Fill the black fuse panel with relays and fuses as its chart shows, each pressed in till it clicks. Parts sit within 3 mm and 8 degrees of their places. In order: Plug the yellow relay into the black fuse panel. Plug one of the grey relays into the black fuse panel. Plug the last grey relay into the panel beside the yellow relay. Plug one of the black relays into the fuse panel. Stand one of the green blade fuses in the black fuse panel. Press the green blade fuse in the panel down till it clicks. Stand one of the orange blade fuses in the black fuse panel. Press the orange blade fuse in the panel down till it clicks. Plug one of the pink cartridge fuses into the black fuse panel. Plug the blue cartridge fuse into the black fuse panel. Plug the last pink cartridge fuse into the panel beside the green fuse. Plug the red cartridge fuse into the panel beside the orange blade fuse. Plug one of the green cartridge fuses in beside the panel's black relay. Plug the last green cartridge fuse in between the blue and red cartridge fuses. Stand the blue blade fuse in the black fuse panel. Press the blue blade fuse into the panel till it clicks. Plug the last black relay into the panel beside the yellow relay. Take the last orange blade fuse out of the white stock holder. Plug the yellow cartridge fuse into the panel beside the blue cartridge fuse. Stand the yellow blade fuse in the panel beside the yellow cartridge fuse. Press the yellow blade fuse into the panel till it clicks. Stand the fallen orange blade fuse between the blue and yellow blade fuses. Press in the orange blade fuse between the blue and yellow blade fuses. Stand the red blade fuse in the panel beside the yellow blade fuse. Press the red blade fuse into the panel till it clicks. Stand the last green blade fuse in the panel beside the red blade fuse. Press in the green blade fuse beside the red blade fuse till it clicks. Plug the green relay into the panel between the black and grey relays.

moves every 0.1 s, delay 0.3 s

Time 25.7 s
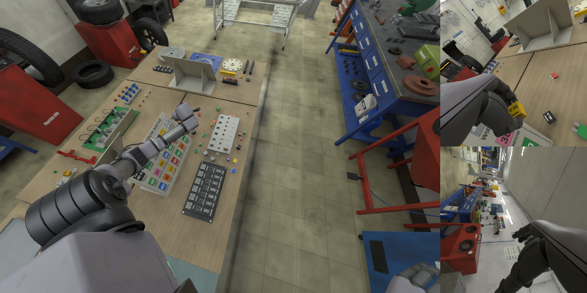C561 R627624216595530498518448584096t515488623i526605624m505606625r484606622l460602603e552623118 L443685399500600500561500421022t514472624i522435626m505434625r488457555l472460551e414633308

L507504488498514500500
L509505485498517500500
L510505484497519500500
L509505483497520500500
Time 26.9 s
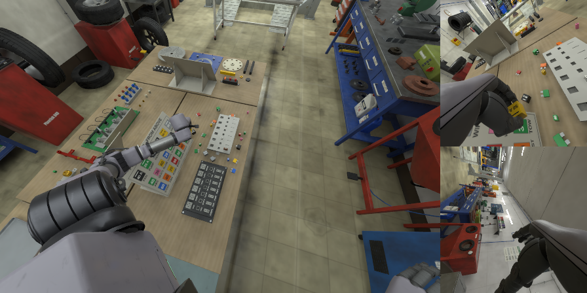C561 R627624216595530498518449584096t515488623i526605624m505606625r484606622l460602603e552623118 L451689384497600493508493400022t515472624i522435626m505435625r488457555l472459551e398629301

L508503481498519499500
L510504479498519499500
L509504480498519499500
L509504480498520499500
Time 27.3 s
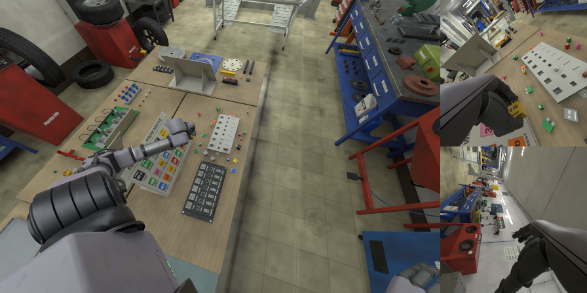C561 R627624216595530498519448584096t515488623i526605624m505606625r484606622l460602603e552623118 L455691375494599491476490404022t515472624i522435626m505435625r488457555l472459551e393626299

L508503480498520499500
L508503480499519499500
L507503479499519498500
L507503478499520498500
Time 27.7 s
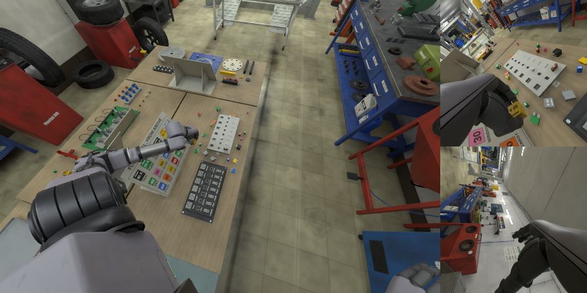C561 R627624216595530498518449584096t515488623i526605624m505606625r484606622l460602603e552623118 L459693367493599491452488413022t515472624i522435626m505435625r488457555l472459551e389624298

L506503479499519499500
L507503479499519498500
L506503478499519498500
L506503478499520498500
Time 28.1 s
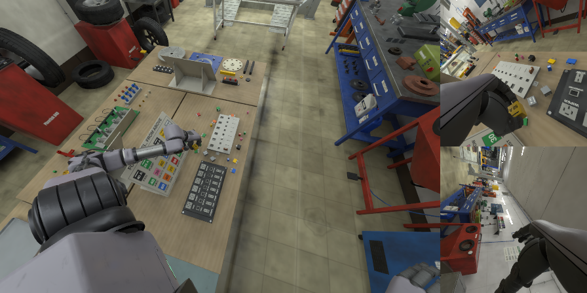C561 R627624216595530498519448584096t515488623i526605624m505606625r484606622l460602603e552623118 L462694357492599492427488433022t515472624i522435626m505435625r488457555l472459551e386621297

L506503478499520498500
L506503477499519497500
L505504478500519497500
L504504477500519497500t503472490
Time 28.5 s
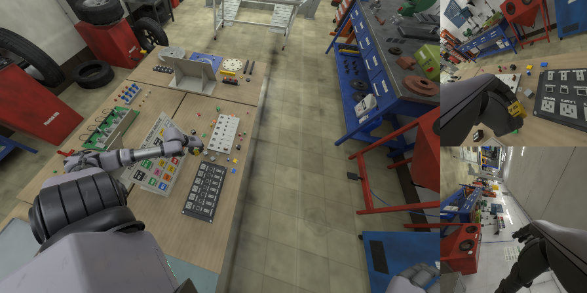C561 R627624216595530498519449584096t515488623i526605624m505606625r484606622l460602603e552623118 L465696348492599494411490456022t515472624i522435626m505435625r488457555l472459551e384620297

L504505478500519497500
L503506478500519497500
L503508478500519497500
L503509478500519497500
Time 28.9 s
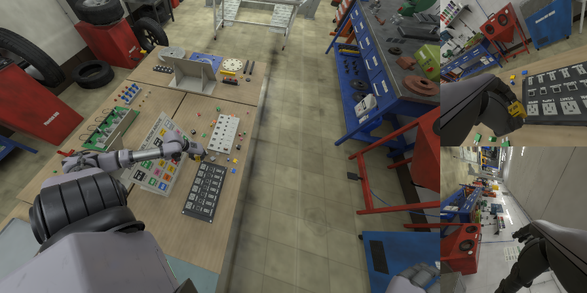C561 R627624216595530498519449584096t515488623i526605624m505606625r484606622l460602603e552623118 L467697339494600496402494483022t515472624i522435626m505435625r488457555l472459551e383619296

L502514481500518496500
L501518483500516496500
L501519489500510498500
L501518496
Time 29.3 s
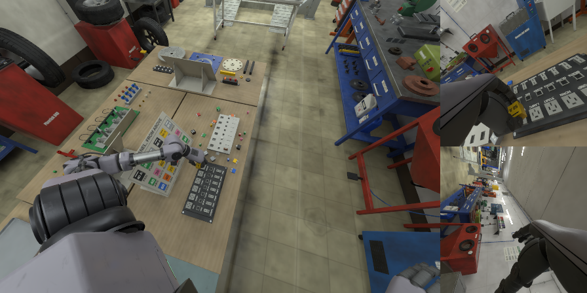C561 R627624216595530498519449584096t515488623i526605624m505606625r484606622l460602603e552623118 L469701329498600498401498511022t515472624i522435626m505435625r488457555l472459551e384622293

L500516500
L499512500
L500506500
hold
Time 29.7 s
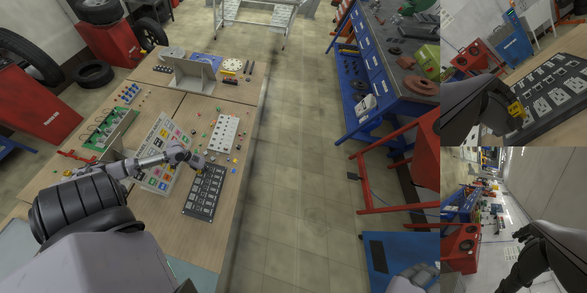C561 R627624216595530497519449584096t515488623i526605624m505606625r484606622l460602603e552623118 L470708325501600498403501526022t515472624i522435626m505435625r488457555l472459551e388629288

hold
hold
hold
hold
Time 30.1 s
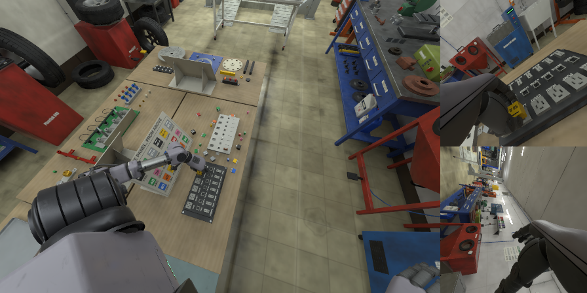C561 R627624216595530498518448584096t515488623i526605624m505606625r484606622l460602603e552623118 L469712325501600498403501526022t515472624i522435626m505435625r488457555l472459551e390632286

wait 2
L500501501
L500502501
L501503501500500499500
L500503500
L500504500
L499504500
L500504500
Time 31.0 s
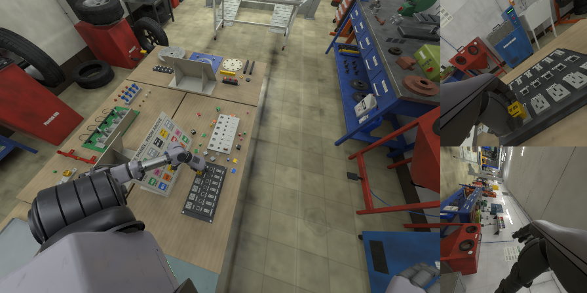C561 R627624216595530498518449584096t515488623i526605624m505606625r484606622l460602603e552623118 L470712325501600498403502526022t515472624i522435626m505435625r488457555l472459551e390632286

L499503500
hold
hold
L498504499
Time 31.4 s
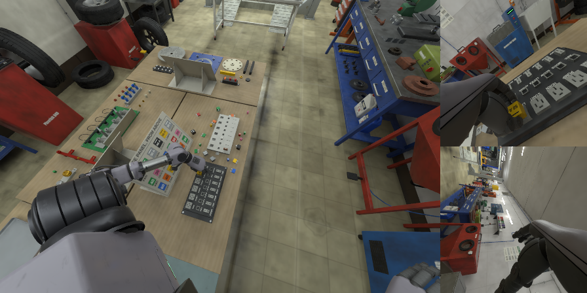C561 R627624216595530498518448584096t515488623i526605624m505606625r484606622l460602603e552623118 L470714325502600498403502526022t515472624i522435626m505435625r488457555l472459551e391633286

L498506498500499501500
L498507498
L497508498
L496508498
L496509498
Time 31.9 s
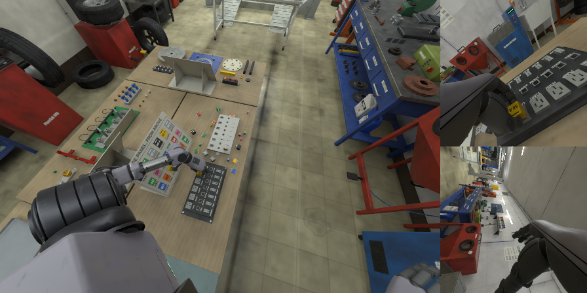C561 R627624216595530498518448584096t515488623i526605624m505606625r484606622l460602603e552623118 L470714325502600498403502526022t515472624i522435626m505435625r488457555l472459551e391633285

L496509498
L496509497
hold
hold
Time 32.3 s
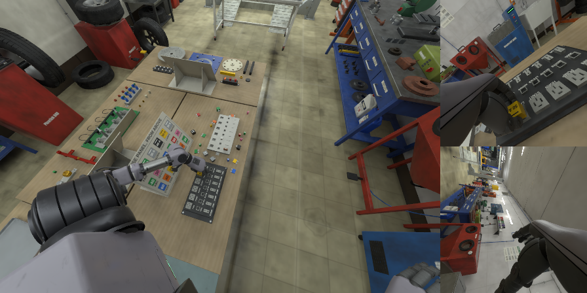C561 R627624216595530498518448584096t515488623i526605624m505606625r484606622l460602603e552623117 L470716325502600498403502525022t514472624i522435625m505434624r488457555l472459551e392634284

L497505498t503479494i499512497m500510497
L498504499t501493498i500504499m500503499
L499502500t500501500i500499500m500499500
L499501500500500500500
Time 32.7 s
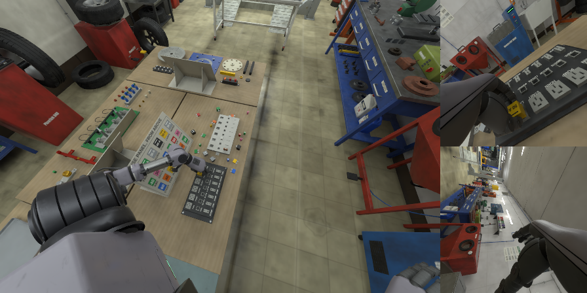C561 R627624216595530498518448584096t515488623i526605624m505606625r484606622l460602603e552623117 L470716325502600498403502525022t514472624i522435625m505434624r488457555l472459551e392634284

L500500500t500501500
L500497500i500499500m500499500
L500487500t500503500i500497500m500497500
L500478501500499500500t500506500i501494500m500494500r500501503l500501502
